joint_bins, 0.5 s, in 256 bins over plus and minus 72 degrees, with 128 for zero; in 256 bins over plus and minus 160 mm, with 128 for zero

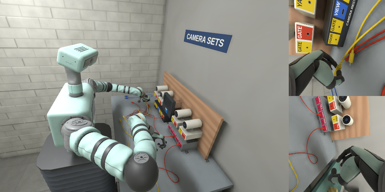R joints 87 75 -83 142 84 -113 106, 407 -245 203, 9 -48 -88, 98 18 0, 11, tips 14 22 91, 15 56 92, 6 36 62. L joints 31 62 -32 86 45 -68 39, 548 488 44, 2 49 -87, -100 4 0, 2, tips 15 -28 90, 15 -48 92, 5 -36 55. Torso joints 297. Base. Camera 181 -668 779, 25 84 -48, 96 -26 5

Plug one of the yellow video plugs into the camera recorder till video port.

128 128 128 128 128 128 128 37 128 128 128 128 128 128 128 128 128 133 134 123 140 151 150 83 0 128 124 126 129 131 125 128 127 127 128 128 128 128
